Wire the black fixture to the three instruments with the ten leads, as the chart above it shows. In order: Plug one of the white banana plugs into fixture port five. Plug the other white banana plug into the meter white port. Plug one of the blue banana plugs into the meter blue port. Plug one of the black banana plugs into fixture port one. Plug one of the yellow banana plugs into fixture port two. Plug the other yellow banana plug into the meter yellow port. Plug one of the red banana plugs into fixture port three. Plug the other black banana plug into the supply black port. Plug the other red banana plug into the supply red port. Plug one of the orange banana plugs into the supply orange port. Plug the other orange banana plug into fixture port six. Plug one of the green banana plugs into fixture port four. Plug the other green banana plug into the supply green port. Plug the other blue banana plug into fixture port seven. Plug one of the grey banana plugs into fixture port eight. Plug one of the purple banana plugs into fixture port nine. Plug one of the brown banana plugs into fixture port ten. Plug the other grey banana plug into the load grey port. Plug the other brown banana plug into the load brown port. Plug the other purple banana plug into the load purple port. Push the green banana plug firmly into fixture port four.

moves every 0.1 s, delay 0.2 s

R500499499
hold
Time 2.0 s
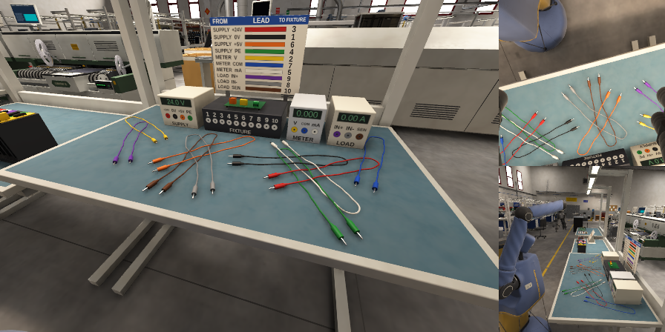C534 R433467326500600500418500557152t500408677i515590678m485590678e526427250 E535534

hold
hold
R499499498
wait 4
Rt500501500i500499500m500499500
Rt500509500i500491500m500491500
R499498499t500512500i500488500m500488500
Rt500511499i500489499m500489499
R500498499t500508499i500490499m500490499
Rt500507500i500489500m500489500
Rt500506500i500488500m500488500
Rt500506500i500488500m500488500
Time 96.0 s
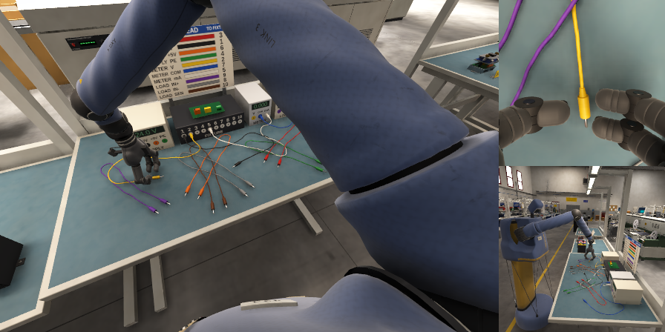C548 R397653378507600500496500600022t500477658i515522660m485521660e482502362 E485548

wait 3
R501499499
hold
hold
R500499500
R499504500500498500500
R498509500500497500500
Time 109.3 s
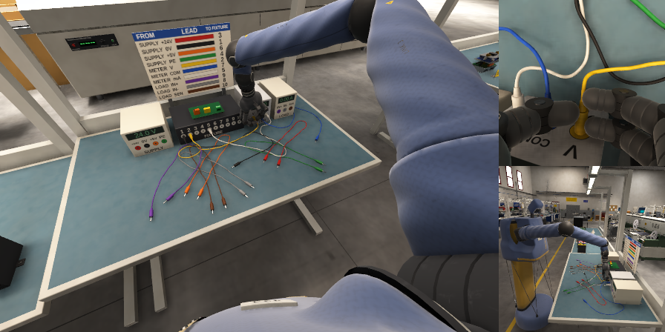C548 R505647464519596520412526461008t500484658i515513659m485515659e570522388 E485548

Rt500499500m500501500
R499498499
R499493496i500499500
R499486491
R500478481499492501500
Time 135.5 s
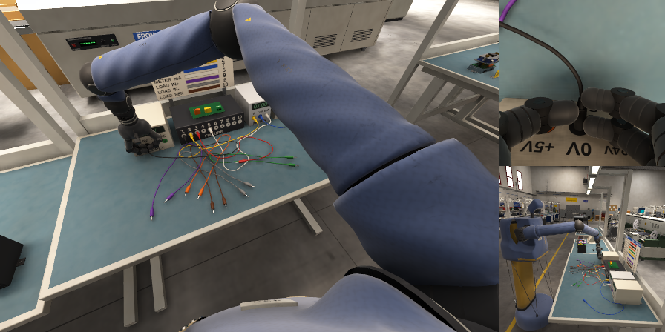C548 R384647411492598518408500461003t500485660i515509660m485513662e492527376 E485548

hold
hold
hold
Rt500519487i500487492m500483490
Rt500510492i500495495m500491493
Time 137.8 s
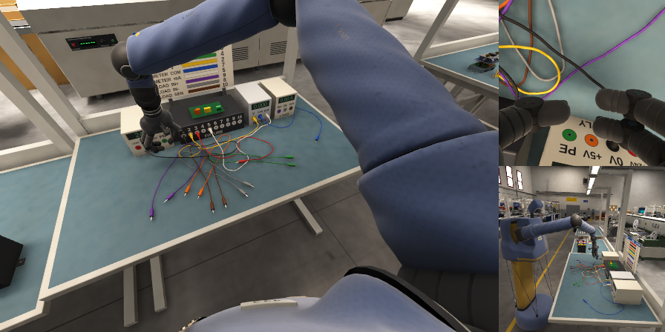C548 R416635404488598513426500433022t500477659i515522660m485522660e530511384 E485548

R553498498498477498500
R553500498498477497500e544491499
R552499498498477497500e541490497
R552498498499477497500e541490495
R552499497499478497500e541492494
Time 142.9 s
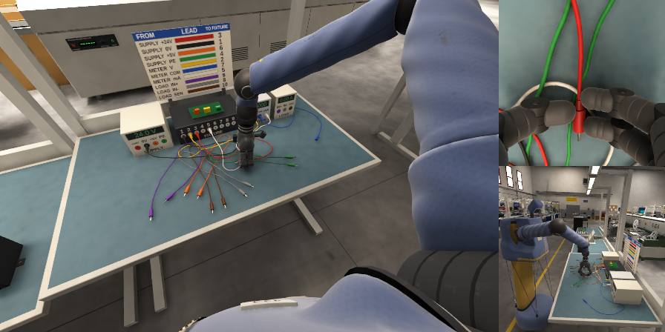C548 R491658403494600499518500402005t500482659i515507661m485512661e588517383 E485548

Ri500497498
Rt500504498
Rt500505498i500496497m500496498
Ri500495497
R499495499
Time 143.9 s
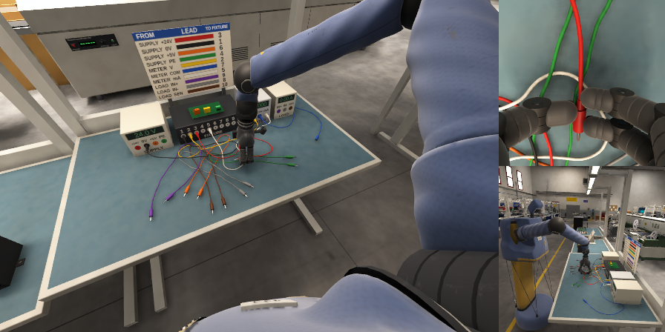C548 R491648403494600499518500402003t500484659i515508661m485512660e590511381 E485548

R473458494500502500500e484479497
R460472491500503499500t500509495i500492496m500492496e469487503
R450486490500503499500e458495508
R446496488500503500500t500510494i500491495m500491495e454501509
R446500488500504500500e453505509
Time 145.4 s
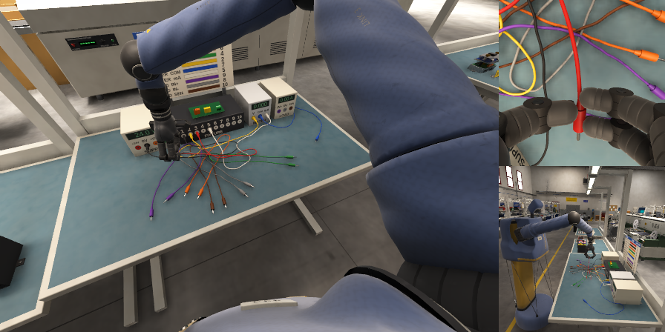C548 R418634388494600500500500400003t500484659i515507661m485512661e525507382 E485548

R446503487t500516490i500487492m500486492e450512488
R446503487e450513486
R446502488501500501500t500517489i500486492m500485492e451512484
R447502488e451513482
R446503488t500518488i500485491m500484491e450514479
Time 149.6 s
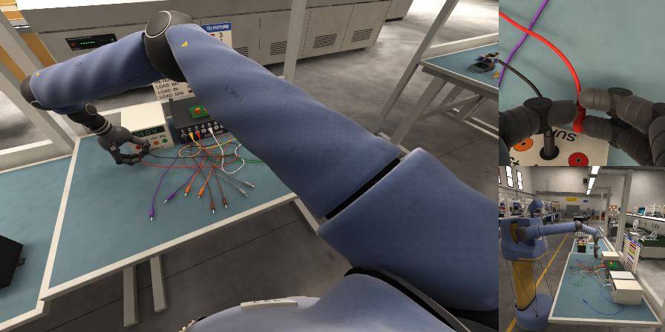C548 R380647397520596518411526461002t500484660i515506661m485512661e464531358 E485548

R496498510
R496498510501500501500
R496499509
R496498508e494514498
R497498506e494514498
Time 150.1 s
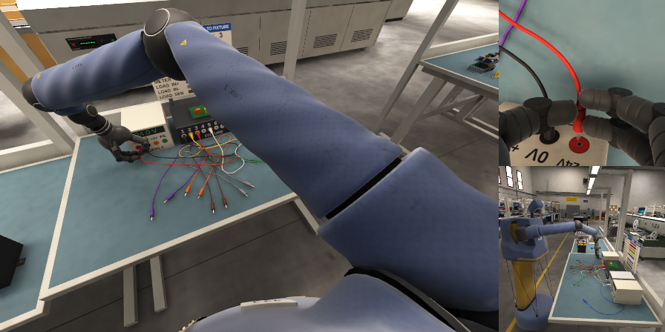C548 R378648403517596524411525463002t500484660i515506661m485512661e463532358 E485548

R499499504t500520487e495510498
R500498503e497507499
Re498504499
hold
hold
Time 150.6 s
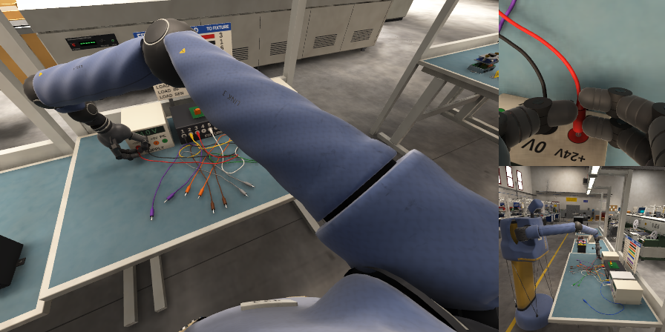C548 R377648405517596524411525463002t500485660i515506661m485512661e462535358 E485548

hold
R499498503
R498498506e494512497
R498498505
R499498505
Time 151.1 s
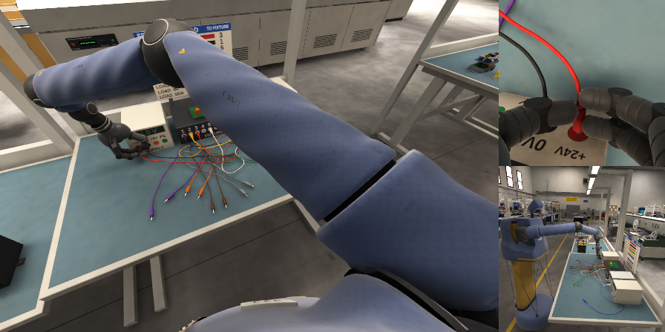C548 R376647406517596524411525463002t500485660i515506661m485511661e462536358 E485548

R499499504
hold
hold
R501498499
hold
hold
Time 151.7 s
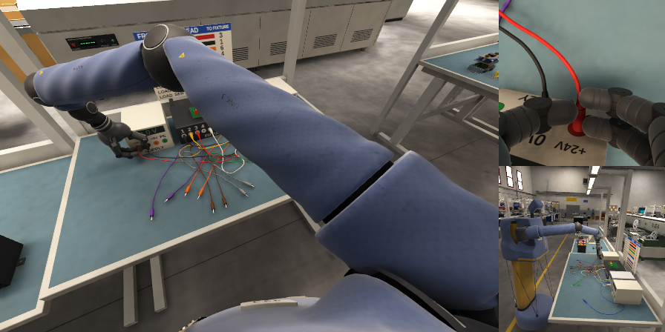C548 R376647407517596524411525463002t500484660i515506661m485511661e461537358 E485548

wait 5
Rt500521486i500483489m500482489
Rt500518488i500487491m500485491
Rt500507494i500499495m500496495
Rt500496499i500511498m500507498
Rt500493499i500513499m500510499
Rt500491500i500515501m500511500
Rt500494500i500508501m500506501
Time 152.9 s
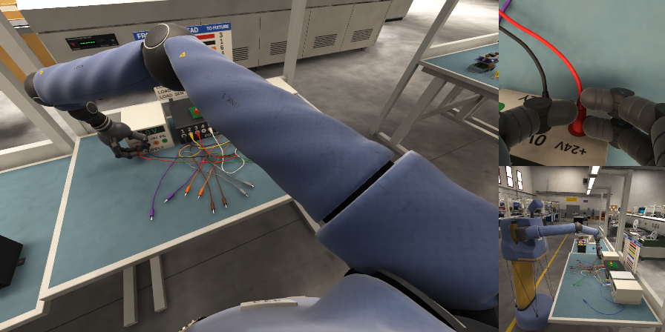C548 R376647407517596524411525463007t500484659i515511659m485514659e462537357 E485548

R501499498t500498499m500502500
hold
R501495496t500501500
R502489493e498486496
R507480486500494500500e511473504
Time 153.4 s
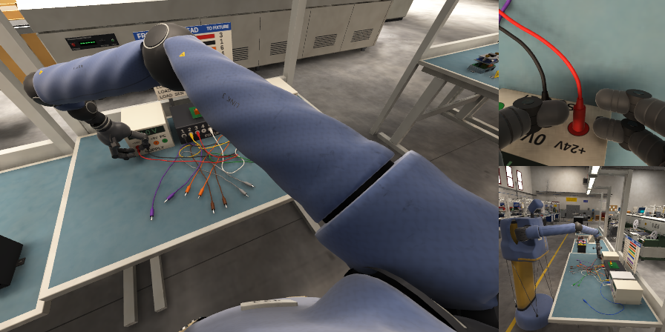C548 R376647406517596524411525463023t500477658i515522660m485522660e462536357 E485548

R515472478499485501500
R525474474497477501500
R533482475496470502500
R538489475495465502500
R541494477495461501500
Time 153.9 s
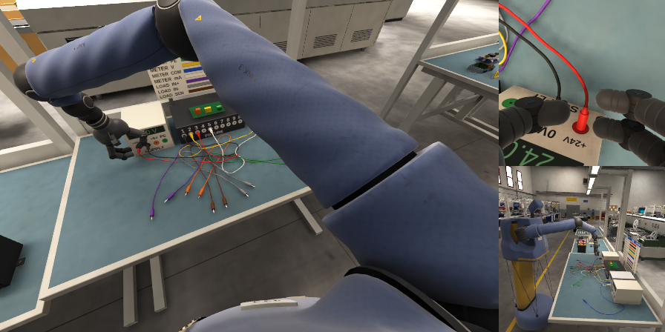C548 R383637397510596526423524441022t500477658i515522660m485522660e480518367 E485548

R540497478494458501500
R539499479494457500500
R538499480494457499500
R536499481494456498500
R535499481494456497500e543491509
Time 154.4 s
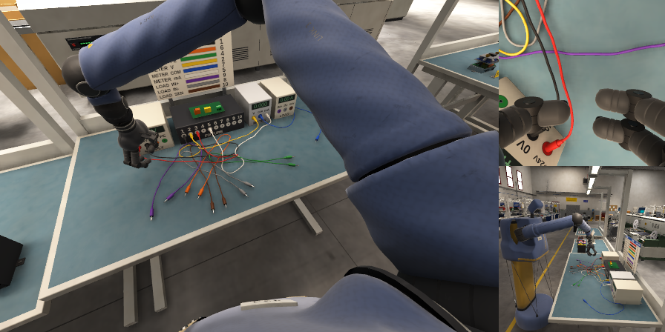C548 R402635386491598519483517403022t500477658i515522660m485522660e512509379 E485548

R534500481495457497500e536489505
R535500481495457497500e531488502
R536501480496456496500
R537505480497457495500
R536515480497458495500
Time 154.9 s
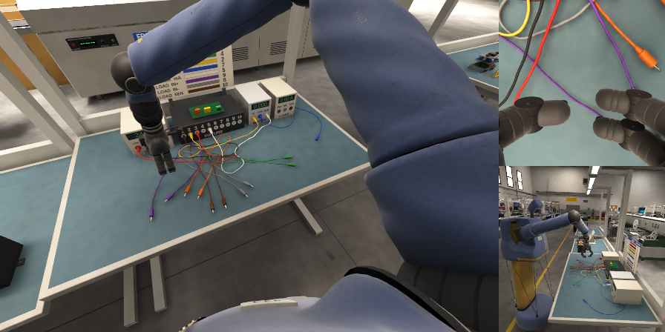C548 R423635375488599501565508424022t500477658i515522660m485522660e531501381 E485548

R531526482498461495500e499500500
R520532488499468496500e489506501
R510531493500477497500e485511502
R504524497500488498500e488513503
R501515498500495499500
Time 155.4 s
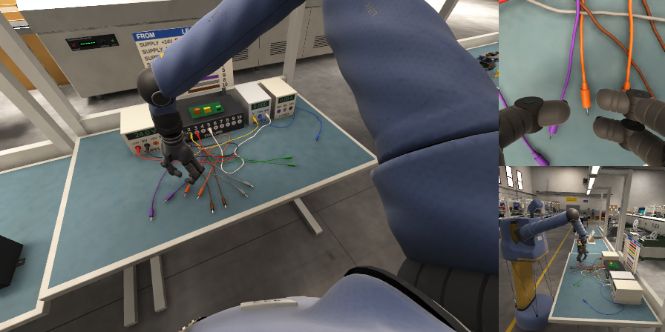C548 R437649367498600494598501478022t500477658i515522660m485522660e530502381 E485548

hold
R500500498
hold
R499499499
hold
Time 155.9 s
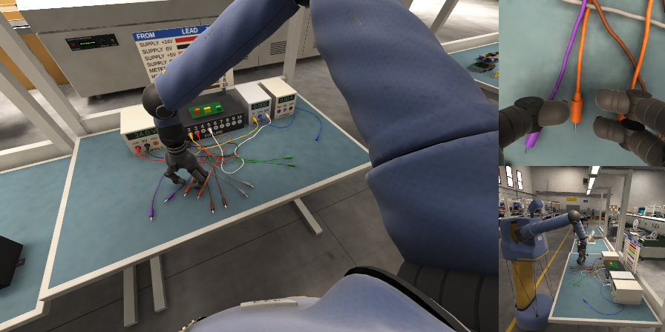C548 R437653367499600494598500482022t500477658i515522660m485522660e528504382 E485548

hold
R498499499
hold
hold
R499499499
hold
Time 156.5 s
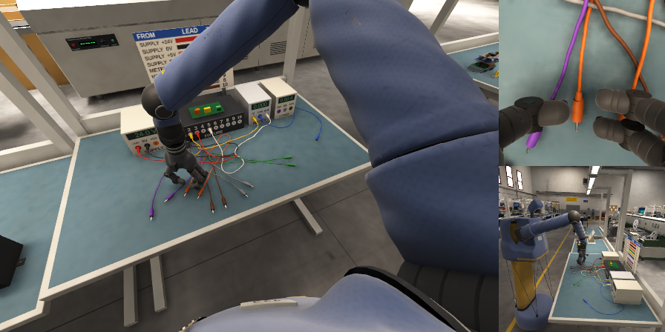C548 R437653367499600494598500482022t500477658i515522660m485522660e528504382 E485548

hold
R499503499
R498507498
R498510498
R498511498
R499508499
hold
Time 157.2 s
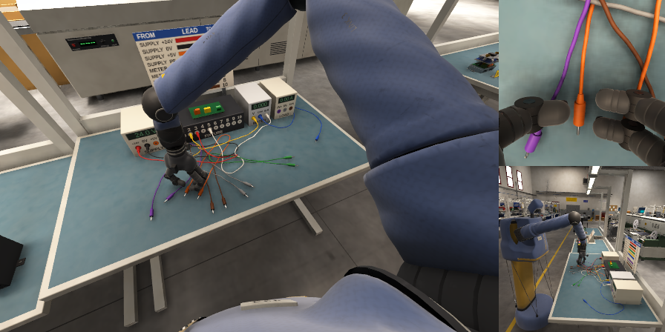C548 R436657367499600494598500482022t500477658i515522660m485522660e526508382 E485548

hold
hold
hold
hold
hold
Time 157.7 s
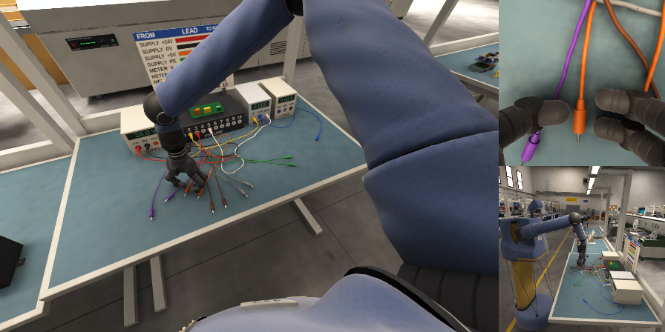C548 R436658367499600494598500482022t500477658i515522660m485522660e526508383 E485548

hold
Rt500505500i500495500m500495500
hold
Ri500495500m500495500
Rt500503500i500495500m500495500
Ri500495500m500495500
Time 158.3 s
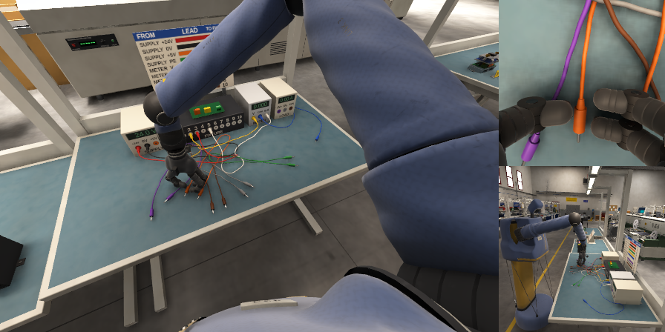C548 R436658367499600494598500482014t500481658i515518660m485518660e526508383 E485548

Rt500503500i500495500m500495500
Rt500503500i500495500m500495500
Rt500504500i500495500m500495500
Rt500499500i500495500m500500499
Rt500504497i500497498m500495497
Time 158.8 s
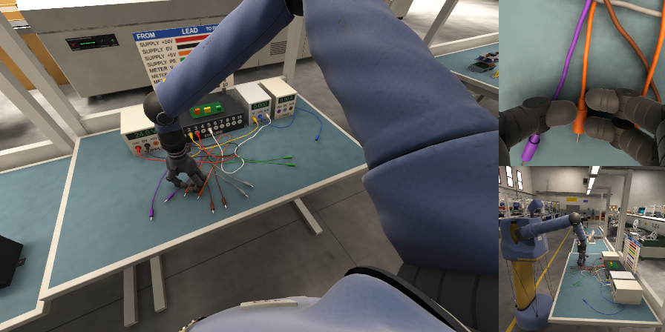C548 R436658367499600494598500482005t500484659i515511660m485513661e526508383 E485548

Rt500511492i500492494m500490494
Rt500518488i500488491m500485491
hold
Rt500519488i500486491m500484491
Rm500483491
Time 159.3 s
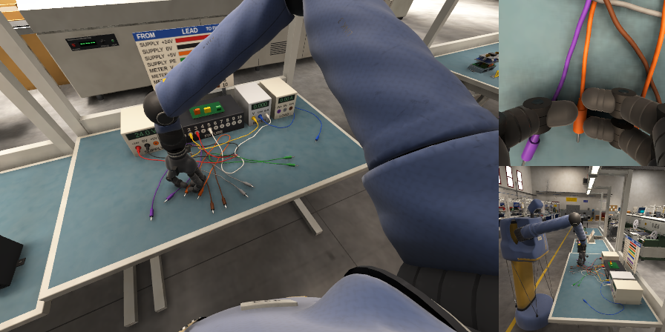C548 R436658367499600494598500482003t500485658i515509660m485513660e526508383 E485548

hold
hold
hold
hold
hold
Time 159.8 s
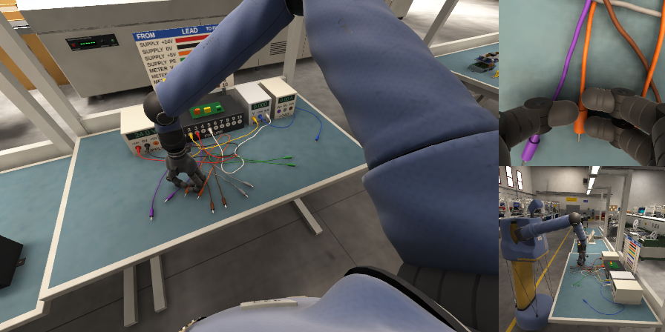C548 R436658367499600494598500482003t500486659i515509660m485513661e526508383 E485548

R499492499
R499483499500502500500
R499470499500510500500
R499460499500520500500e515481495
R494455500500530500500
R488457502500536499500
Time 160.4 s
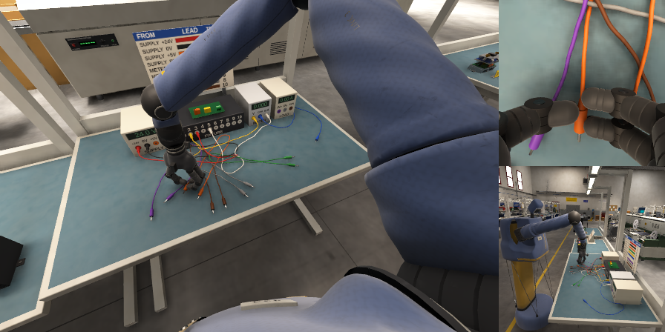C548 R436649367498600494596500472003t500486659i515509660m485513661e531502381 E485548

R478467506500539499500
R468477510500541499500e486504500
R462490512500541500500e477512501
R459498512501540500500e471518501
R457504512501538500500e466524501
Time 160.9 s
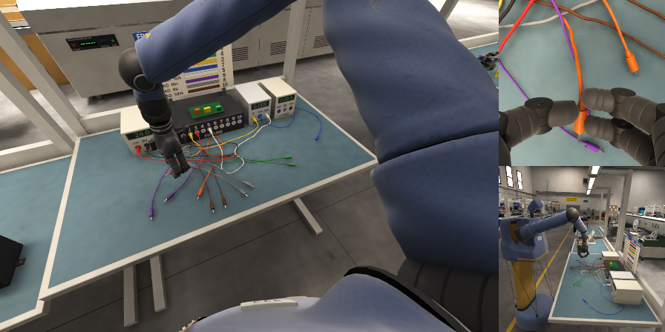C548 R426632371495600496556500417003t500486659i515509660m485513661e528500380 E485548

R455505514501535500500e463523499
R452508515501525500500e458523496
R449508516501515501500e455520492
R451509518500510501500e456520490
R458509520498512501500
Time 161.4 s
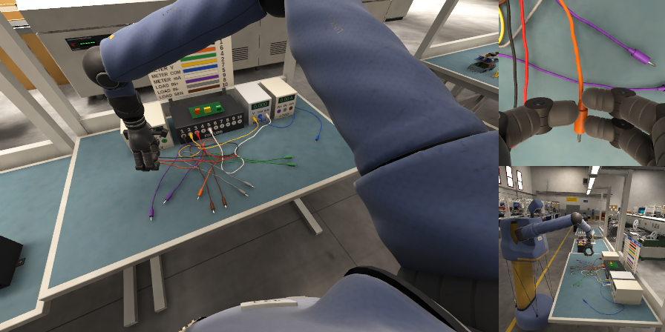C548 R402635379494600499501499400003t500486659i515509660m485513661e507511378 E485548

R479508521496523502500
R502506521494535503500
R517506520493540504500
R521506518492541506500e543530522
R519506518493541507500e548531521
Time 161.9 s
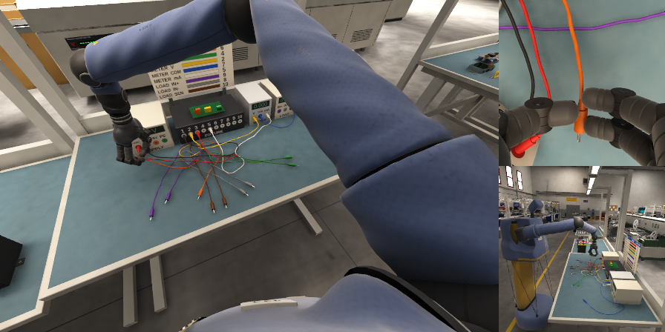C548 R391639390491599494459491409003t500486659i515509660m485513661e506525381 E485548

R516507518494539507500e546533518
R511510517496531506500
R505511517498522504500
R499510514499511502500
R497508510500503501500
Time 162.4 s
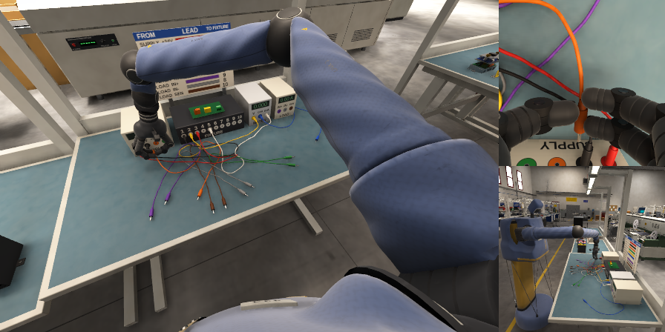C548 R398644400475597494414475455003t500486659i515509660m485513661e525539389 E485548

R498504504
hold
hold
hold
R496499504
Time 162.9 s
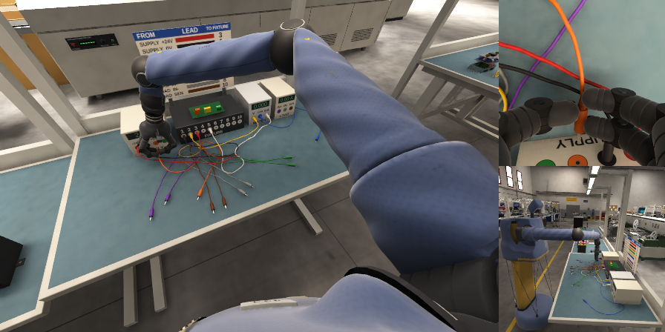C548 R398647404474596495412474461003t500486659i515509660m485513661e526541389 E485548

R493500510501499500500
R492500513
R493499513
R495498511
R496498509
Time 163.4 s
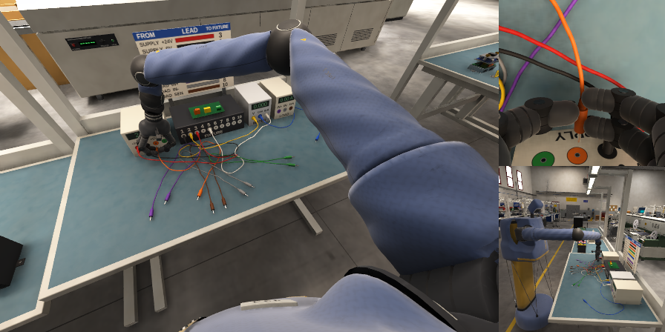C548 R395647409474596496412474460003t500486659i515509660m485513661e522542388 E485548

R495498508
R495499507
R495500507
R495499508
R495499509e492500498
